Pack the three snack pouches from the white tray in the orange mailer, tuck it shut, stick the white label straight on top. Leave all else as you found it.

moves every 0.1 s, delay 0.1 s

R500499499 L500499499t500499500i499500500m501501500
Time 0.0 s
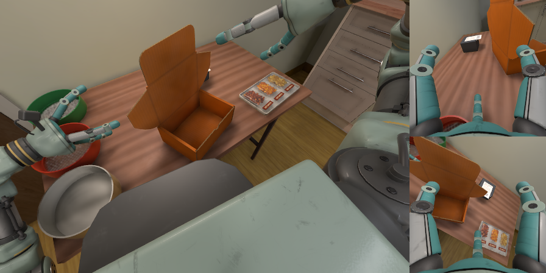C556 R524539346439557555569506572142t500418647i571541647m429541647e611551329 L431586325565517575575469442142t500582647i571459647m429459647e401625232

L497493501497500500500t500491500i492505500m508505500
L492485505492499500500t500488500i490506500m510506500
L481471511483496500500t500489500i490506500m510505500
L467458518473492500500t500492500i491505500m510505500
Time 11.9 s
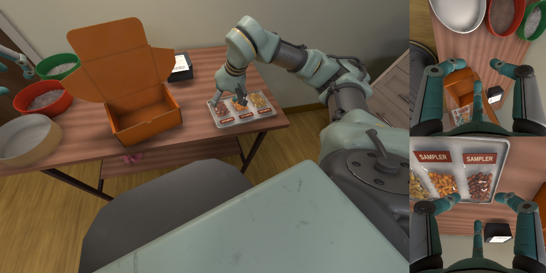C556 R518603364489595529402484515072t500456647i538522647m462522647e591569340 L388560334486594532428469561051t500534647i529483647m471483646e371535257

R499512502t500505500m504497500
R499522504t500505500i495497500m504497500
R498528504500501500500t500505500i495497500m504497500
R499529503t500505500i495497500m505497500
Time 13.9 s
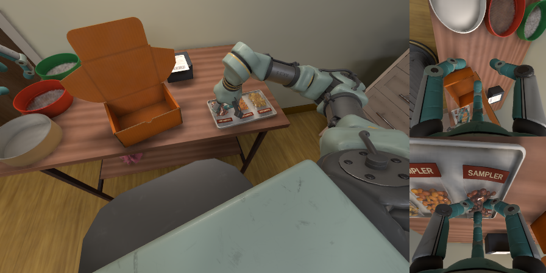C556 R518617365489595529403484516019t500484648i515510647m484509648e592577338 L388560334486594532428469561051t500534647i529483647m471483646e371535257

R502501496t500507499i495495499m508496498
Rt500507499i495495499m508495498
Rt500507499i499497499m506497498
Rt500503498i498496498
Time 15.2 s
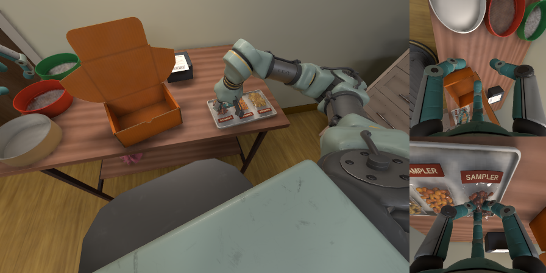C556 R518611364489595529402485515008t500490647i511509647m490506647e591572340 L388560334486594532428469561051t500534647i529483647m471483646e371535257

R455449491498474497500e458460527
R441456489497466495500 L500499499
R434462488497462495500
R431469487497460495500
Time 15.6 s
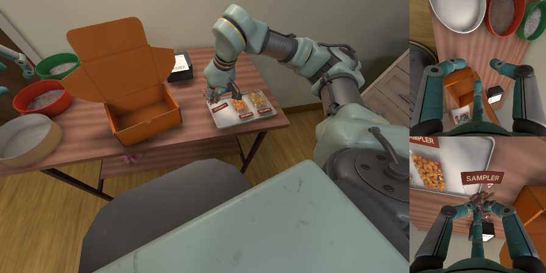C556 R504596361486596523401488489007t500490647i511508647m490505647e577560348 L388560334486594532428469561051t500534647i529483647m471483646e371535257

R430474486497459496500
R429479486497459497500
R428484486498459498500
R427491487498459499500
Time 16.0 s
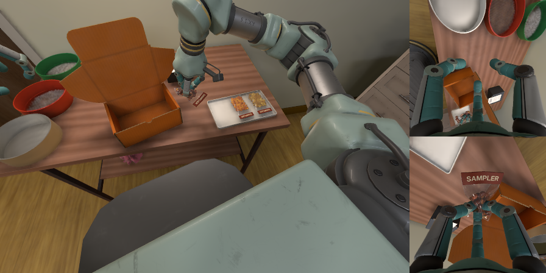C556 R482589357483598512415492448007t500490647i510508647m490505647e556553353 L388560334486594532428469561051t500534647i529483647m471483646e371535257

R426496487499459500500
R427501487499460501500
R431503487499462501500
R443503489499469501500
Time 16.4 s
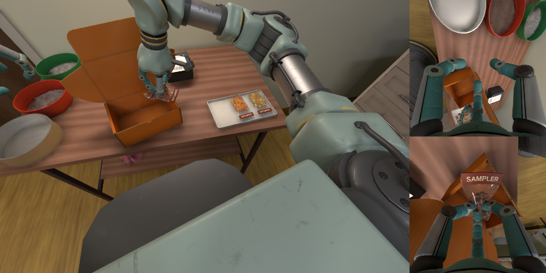C556 R459588353480598502446491416007t500490647i510509647m490505647e535550352 L388560334486594532428469561051t500534647i529483647m471483646e371535257

R458502491499477501500
R476501495500486501500
hold
R497499499500497501500
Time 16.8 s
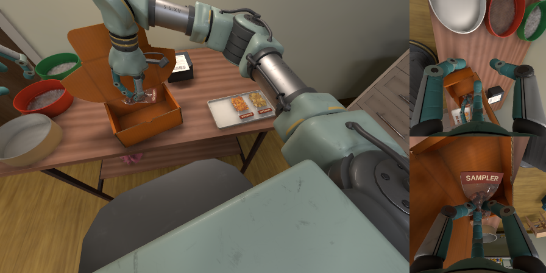C556 R446589351480598496469490406007t500490647i510509647m490505647e525549350 L389560334486594532428469561051t500534647i529483647m471483646e372535257

hold
hold
hold
hold
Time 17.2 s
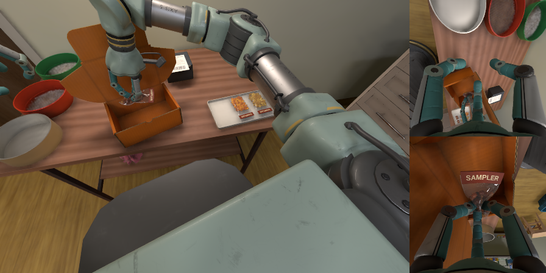C556 R445589351480598495470489405007t500490647i510509647m490505647e525549350 L388560334486594532428469561051t500534647i529483647m471483646e371535257

hold
R503498499
hold
R503498500
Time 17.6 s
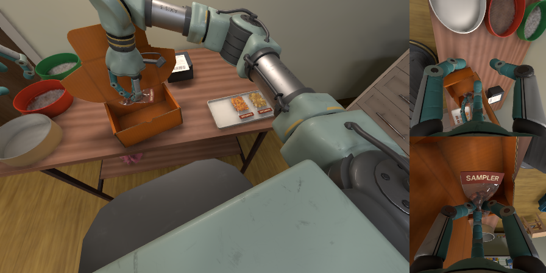C556 R445589351480598495470489405007t500490647i510509647m490505647e525549350 L388560334486594532428469561051t500534647i529483647m471483646e371535257

hold
hold
hold
hold
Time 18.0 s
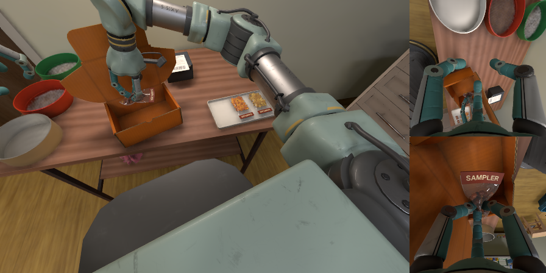C556 R445589351480598495470489405007t500490647i510509647m490505647e525549350 L388560334486594532428469561051t500534647i529483647m471483646e371535257

R502506499
R502515499
R502530499
R501541499
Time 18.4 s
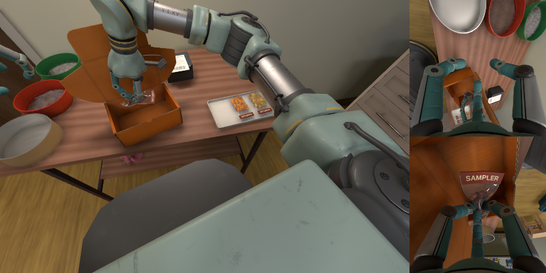C556 R445593351480598495470489405007t500490647i510509647m490505647e526552350 L388560334486594532428469561051t500534647i529483647m471483646e371535257

R501550499
R501551499e500541496
R501545499e501535496
R501535499
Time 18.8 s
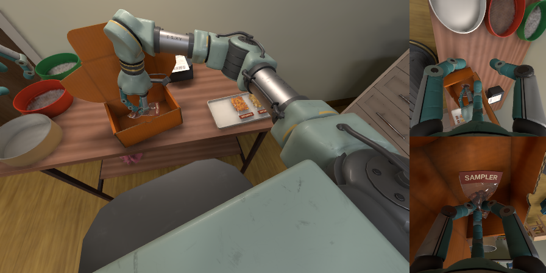C556 R445609351480598495470489405007t500490647i510508647m490505647e527563349 L388560334486594532428469561051t500534647i529483647m471483646e371535257

R501525499
R502517499
R502510499
hold
